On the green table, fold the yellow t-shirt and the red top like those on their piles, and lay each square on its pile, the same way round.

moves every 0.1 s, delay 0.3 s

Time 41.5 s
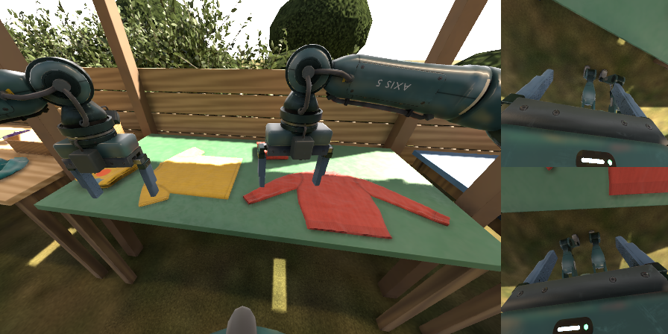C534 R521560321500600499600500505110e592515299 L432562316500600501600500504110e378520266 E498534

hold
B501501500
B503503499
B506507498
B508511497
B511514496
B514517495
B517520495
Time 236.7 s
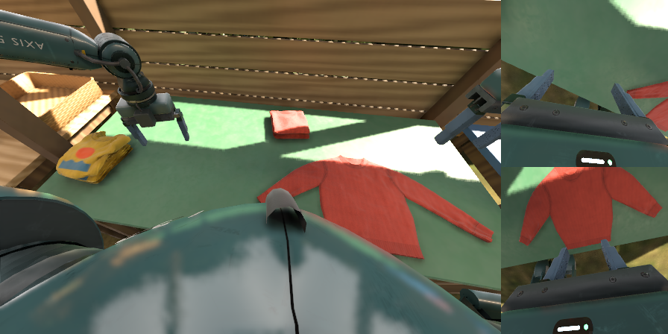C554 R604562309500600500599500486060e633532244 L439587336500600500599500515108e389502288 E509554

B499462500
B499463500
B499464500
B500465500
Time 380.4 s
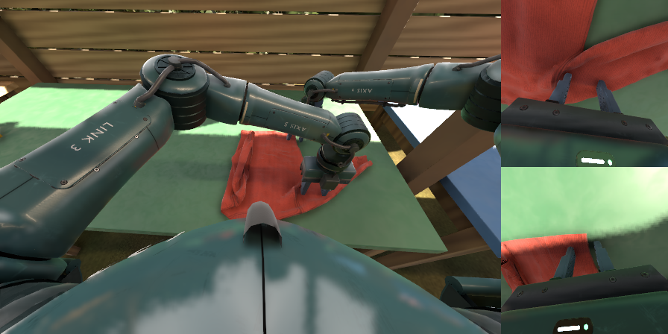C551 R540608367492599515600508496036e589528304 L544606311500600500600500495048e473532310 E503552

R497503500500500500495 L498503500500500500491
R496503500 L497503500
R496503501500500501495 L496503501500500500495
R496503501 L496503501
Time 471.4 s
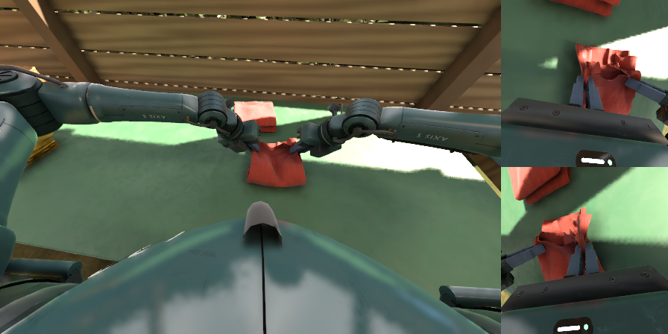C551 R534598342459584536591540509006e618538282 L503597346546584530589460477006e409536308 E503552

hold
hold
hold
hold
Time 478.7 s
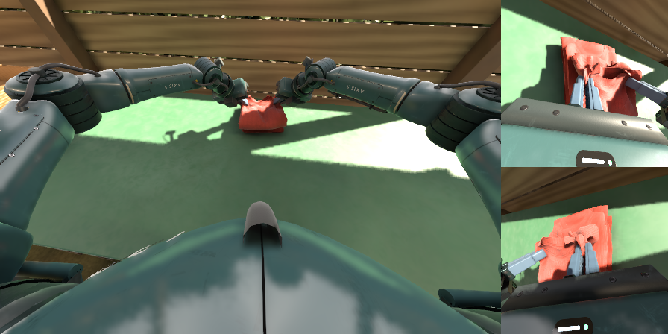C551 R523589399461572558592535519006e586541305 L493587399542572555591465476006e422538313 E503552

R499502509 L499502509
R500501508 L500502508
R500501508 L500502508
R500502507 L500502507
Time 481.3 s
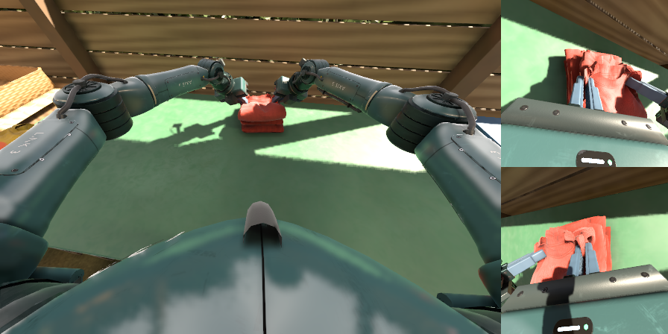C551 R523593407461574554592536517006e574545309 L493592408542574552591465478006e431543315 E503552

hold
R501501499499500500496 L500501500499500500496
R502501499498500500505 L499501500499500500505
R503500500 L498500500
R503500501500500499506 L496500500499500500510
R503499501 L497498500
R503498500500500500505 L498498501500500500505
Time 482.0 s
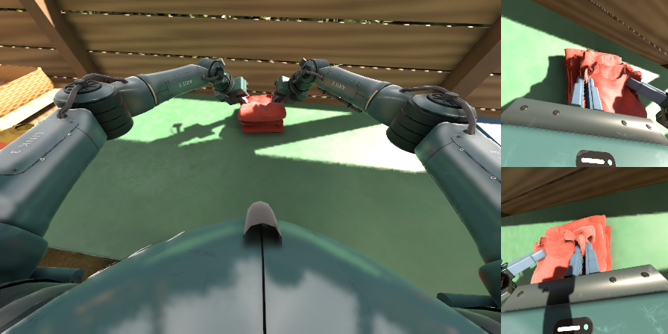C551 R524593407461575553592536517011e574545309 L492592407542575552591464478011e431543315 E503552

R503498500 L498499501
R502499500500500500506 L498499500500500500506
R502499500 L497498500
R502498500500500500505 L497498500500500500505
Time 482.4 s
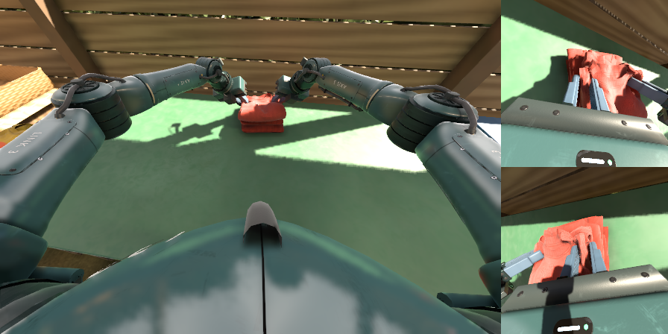C551 R525592407461575553592536517022e575544308 L491591407542575551591464479022e431543315 E503552

R502498500 L498499500
R502499500500500500506 L498499500501500500506
R503499500 L497498500
R503499500500500500505 L497498500500500500505
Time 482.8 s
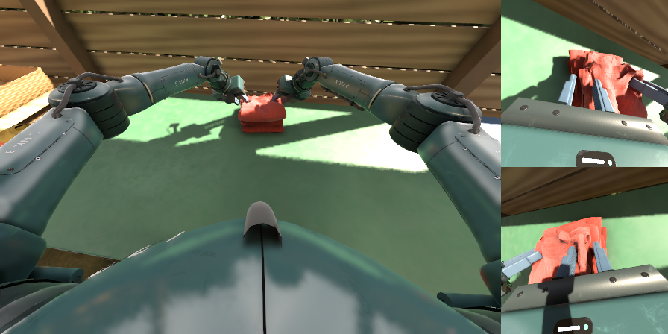C551 R526592407461575553592536517033e576544308 L490591407542575551591464479033e430542315 E503552

R502499500 L498499500
R502499501 L498499500
R504500501 L496500500
R505501500 L495501500
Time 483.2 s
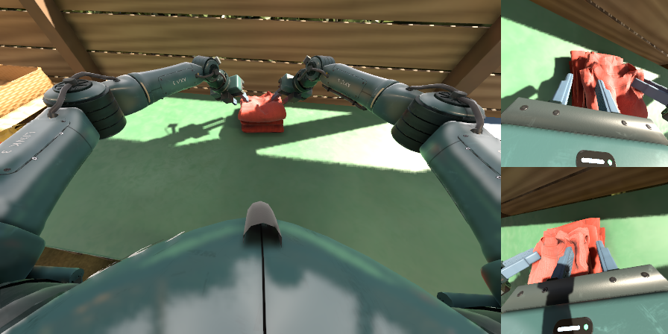C551 R527591407461575553592536517044e576544308 L489590407542575552591464478044e429542315 E503552

R506502500 L495502500
R505502500 L495502500
R506501500 L494502500
R507501500 L493502500
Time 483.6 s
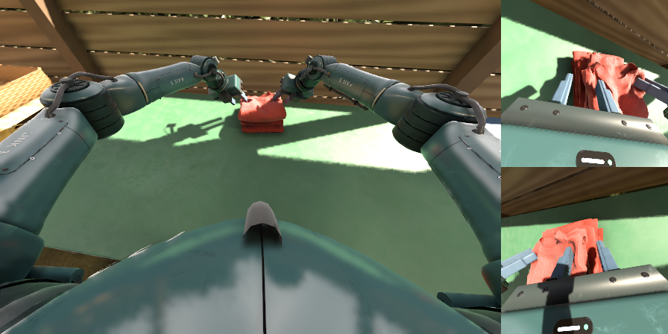C551 R529591407461575553592536517044e577544308 L487590407542575552591464478044e427542314 E503552

R508501500 L491501500
R509501500 L490501500
R510500501 L490501500
R510501501 L490501499
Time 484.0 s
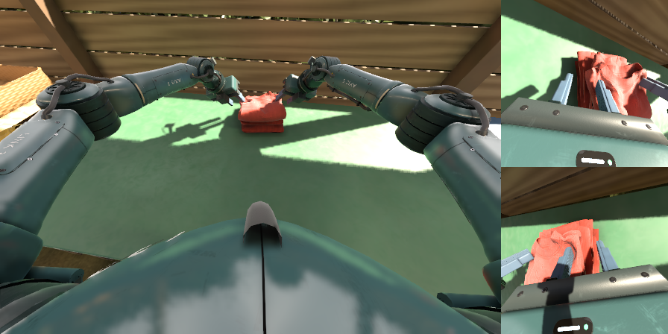C551 R531592407461575553592536517044e579544307 L484591407542575552591464478044e425543314 E503552

R510501500 L490500499
R509500499 L492499499
R507498498 L493498498
R506497498 L493496498
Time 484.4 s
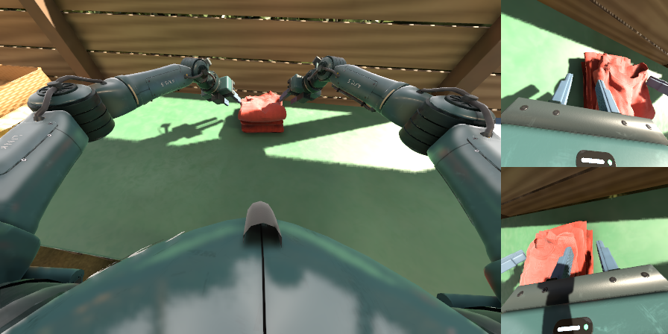C551 R536592407461575553592536517044e581545307 L479591407542575552591464478044e422543313 E503552

R504494498 L494495498
R503493497 L496494497
R503493497 L497493497
R502493497 L497493497
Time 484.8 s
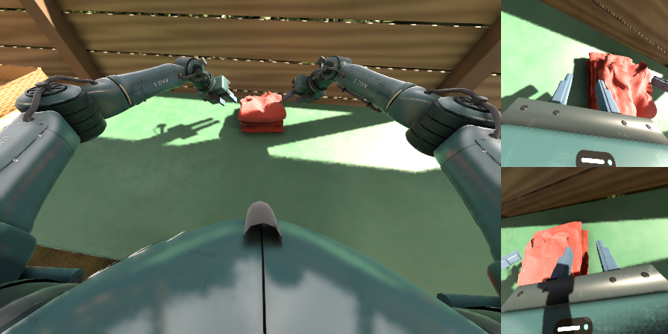C551 R539591407461575553592536517044e584544306 L477590406542575552591464478044e419542312 E503552

R502494498 L497494498
R502495498 L498495498
R501497499 L499497499
hold
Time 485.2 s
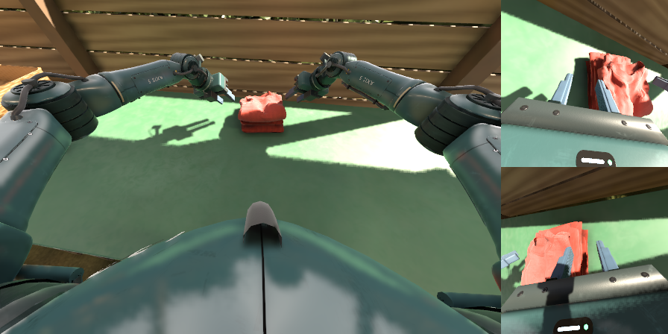C551 R540588406461575553592536517044e586543305 L475587405542575552591464478044e416541311 E503552

L500500500
hold
hold
R501497498498503501500 L500497498498497499500
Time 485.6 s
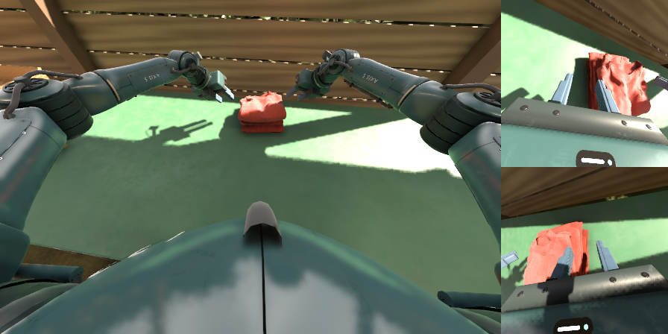C551 R540587405461575553592536517044e587542305 L475586404542575552591464478044e416540311 E503552

R502495496496505503500 L500495497496494498500
R503494495496506503500 L499494496495493497500
R503494495496507503500 L499494496495493496500
R502493495495507504500 L499493496495493496500
R502493495494507504500 L499493496494492497500
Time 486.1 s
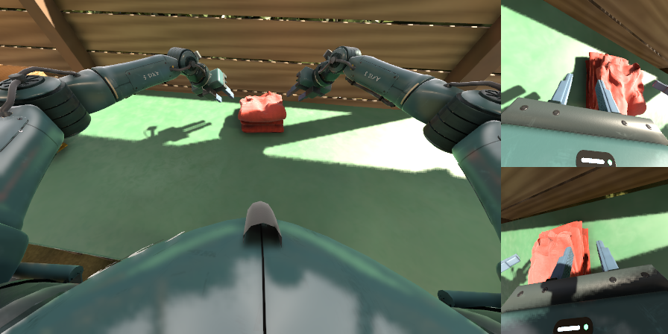C551 R541585404462576552592539509044e588541304 L475584403540576551591461487044e415538311 E503552

R502493495494508504500 L499493496494491497500
R502493495494509504500 L500493496494491496500
R502493494493509504500 L499493495493490496500
R502493494493509505500 L499493495493489495500
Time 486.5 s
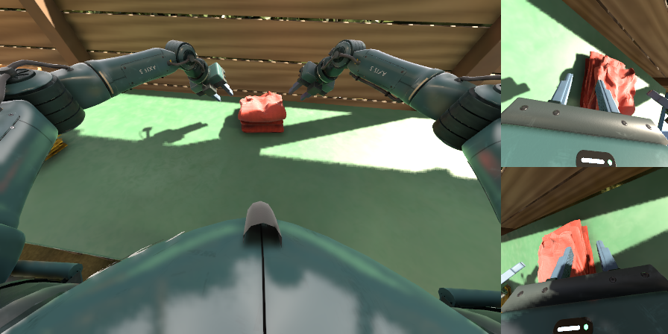C551 R542582402464578550589545495044e590538304 L474581401539578549589455501044e414536311 E503552

R502493494493510505500 L499492495492489495500
R501493494492511505500 L499493495492489495500
R500493494491511506500 L500493496492488495500
R500494494491512506500 L499494496491487494500
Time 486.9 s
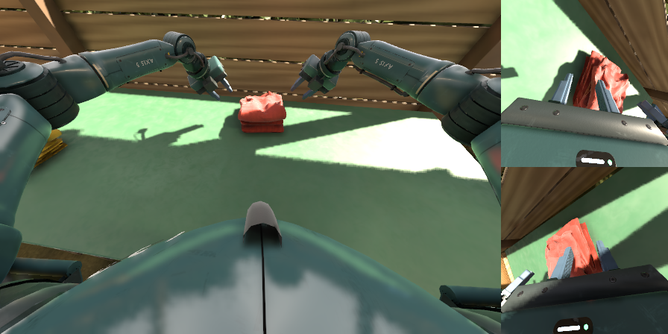C551 R543579399465581547584549478044e591535303 L474578399537581546584450521044e414533311 E503552

R499494494491512506500 L500494496490487494500
R498495494491512506500 L500495495490486494500
R498496495491513506500 L501496495491486494500
R498496495491513506500 L502496496491486494500
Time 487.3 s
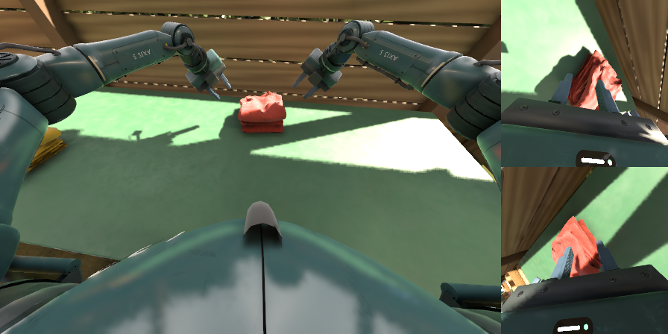C551 R543576396466585541572552454044e590533304 L474575397535584542572447546044e415531311 E503552

R497496495491512506500 L504496496490486494500
R496496496491512506500 L505495496491487494500
R495496496491512506500 L505496496491487494500
R495496496491512506500 L505497496491487494500
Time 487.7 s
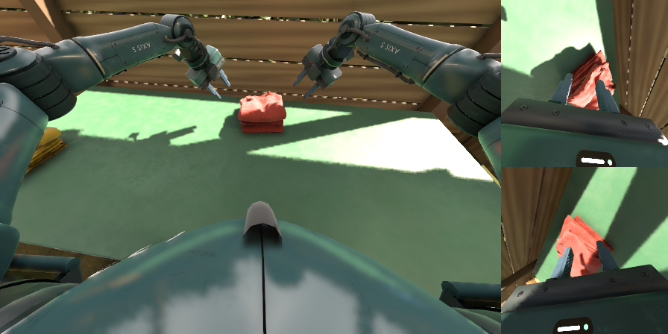C551 R542574394466587537558550436044e589531304 L475573395535586538557449565044e417529311 E503552

R495497496491512506500 L506497496491487495500
R494497496492511506500 L506497496492488495500
R494498498493510505500 L506498497492489495500
R494498498493510505500 L506498497493489495500
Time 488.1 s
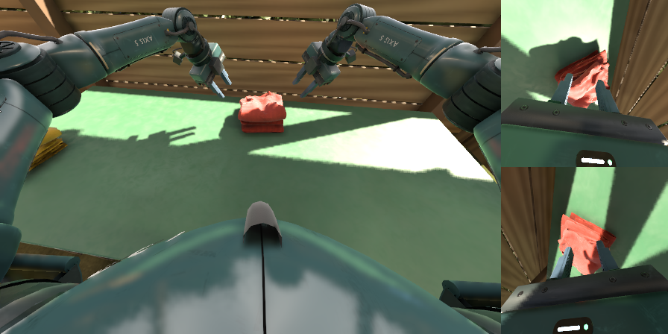C551 R540573392464588531541544420044e586530305 L477572394536588533537455581044e419528312 E503552

R494498498493509505500 L507498497493490496500
R494499498493509504500 L506498498494491496500
R494499498494508504500 L506499498494491496500e505496501
R495499499495507504500 L506499498494492496500
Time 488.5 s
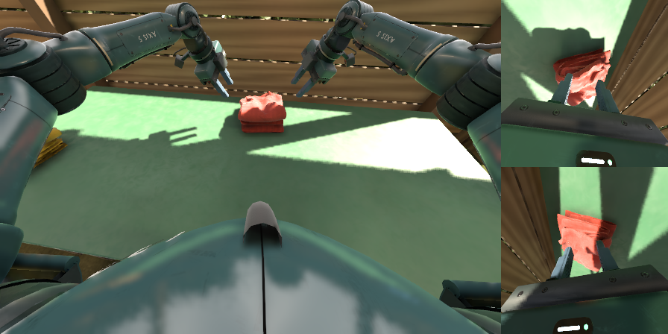C551 R537572391462588527525538411044e584530306 L480571392537588529520462590044e421528313 E503552

R495499499495507503500 L506499498495493497500
R494500499495507503500 L505500498495493497500
R494500499495506503500 L505500499495493497500
R495500499496506503500 L505500499496494497500
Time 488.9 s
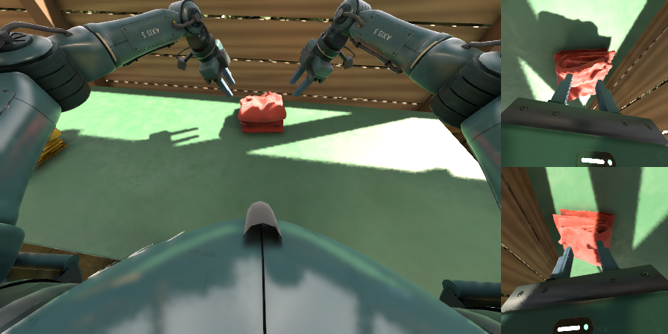C551 R535571391460589524512530405044e581530307 L482570391539589526507470595044e424527313 E503552

L503500499498496498500
R499500500499501501500
hold
hold
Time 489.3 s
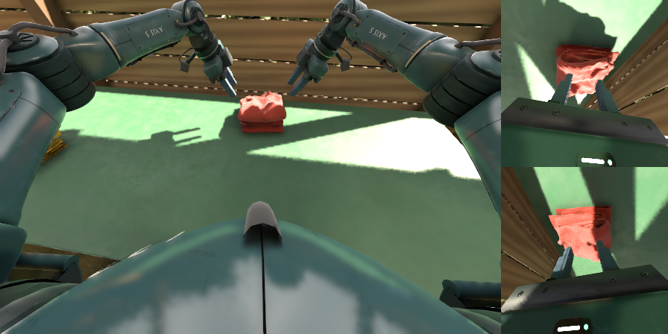C551 R533571390459588522503525403044e580530307 L484570391540588524497475597044e425527313 E503552

R498502500 L503502500499500499500
R495504499499500501497 L506504500499500499497
R492506499499499502500 L508506500499501498500
R492506499499499502500 L508506500498501498500
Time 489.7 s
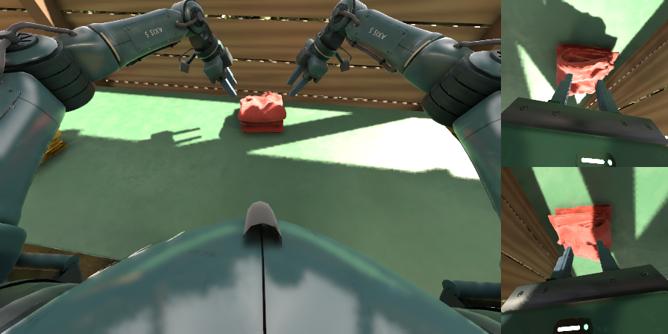C551 R532572390458588521503525403044e579530308 L485570391541588524497476597044e425527314 E503552

R492507499498499503500 L508507500498501497500
R491508499498500503500 L509509500498500497500
R490510499498500503500 L509510500498500497500
R490511499498499503496 L509510500498501496496
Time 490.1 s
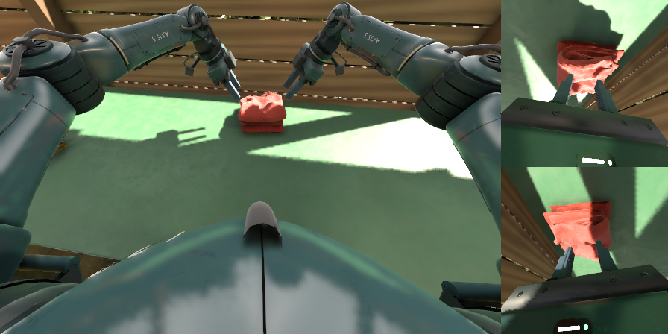C551 R529574390455587519503523403041e577532308 L488573391544587521497478598041e428529314 E503552

R492512500497499503500 L509511499498501496500
R493512500497499503495 L508512499498501497500
R493512500498499503500 L507512499499501497500
R494512500499499502500 L505512499499500498500
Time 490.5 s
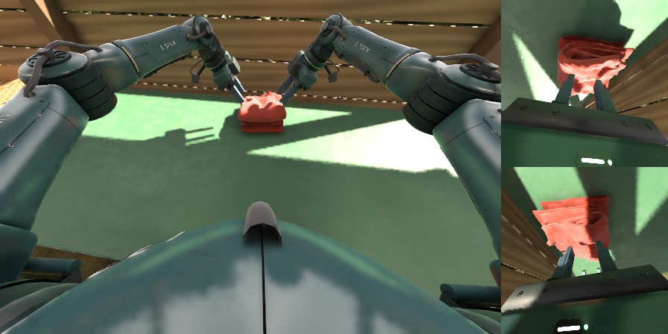C551 R525579389451586515503519402037e574535309 L492578391549586518497481598037e430533315 E503552

R496512501500500501500 L504512499499500499500
R497511501 L504512500
R497511500 L504510500
R498509500 L502509500
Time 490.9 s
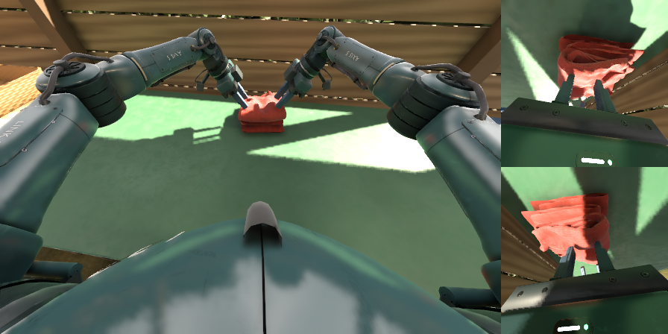C551 R522585390448584513503517402036e571538310 L495584390551584516497484599037e432537315 E503552

R498508501 L501509499
R499508501 L501508500500500500497
L500505500
R500502500
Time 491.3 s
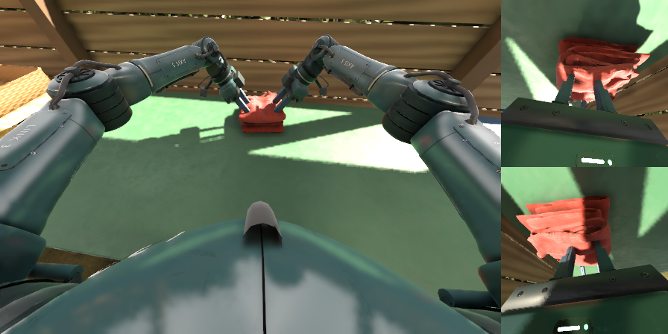C551 R521588390448584513503518402036e570540310 L496587390551584516497483599037e433539315 E503552

hold
hold
hold
hold
L500501501500500500503
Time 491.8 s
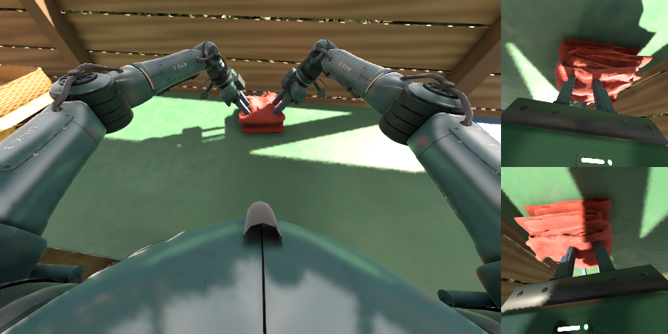C551 R521590390448584513503517402036e569541310 L496588390551584516497483599034e433539315 E503552

L500501501500500500503
R500501501 L501501500
L501501500500500500497
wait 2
L500500500
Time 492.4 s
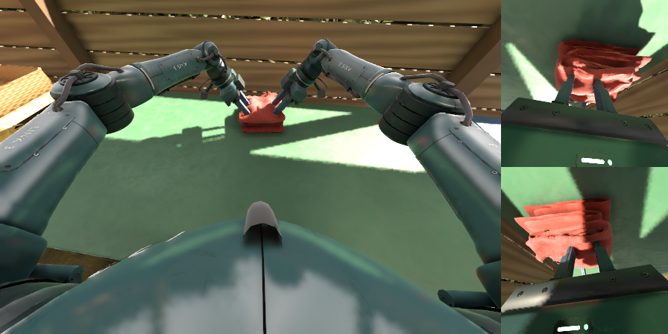C551 R521590390448584513503517402036e569541310 L496588390552584516497484599034e433540316 E503552

hold
hold
L500501500500500500503
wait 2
L500501501500500500497
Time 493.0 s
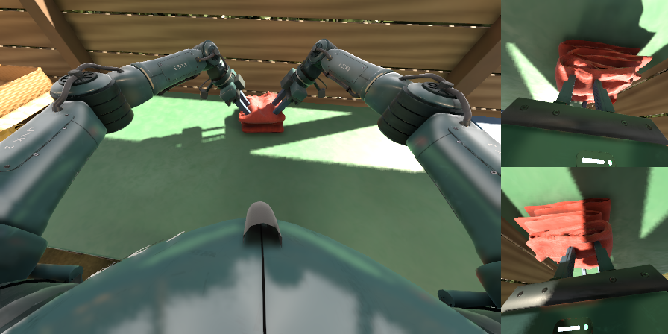C551 R521590390448584513503517402036e569541310 L496588390552584516497484599034e433539316 E503552

hold
hold
hold
L501501500500500500503
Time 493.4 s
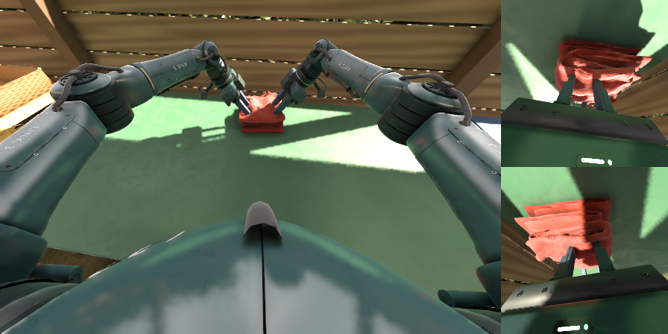C551 R521590390448584513503517402036e569541310 L496588391552584515497484599034e433540316 E503552

hold
R500502501500500500503 L500502501501500500503
R500503501500500500503 L500503501
R499503501 L500504501
R499503501 L500504502
R499504501 L500504502500500500503
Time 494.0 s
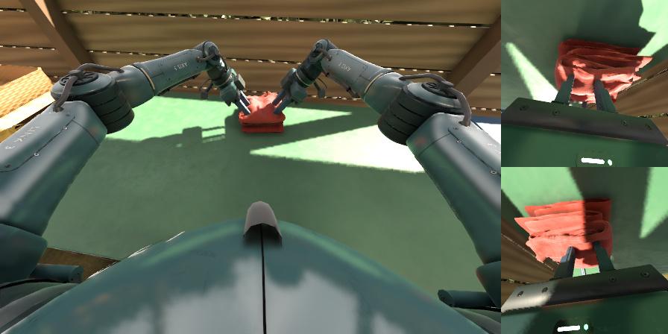C551 R521590390448584513503517402039e568541310 L496588391552584516497483598038e433540316 E503552

R499504502499500501500 L500505502
R499504502499500501503 L501506502
R499505502 L501507502
R500501500 L500501500500500500503
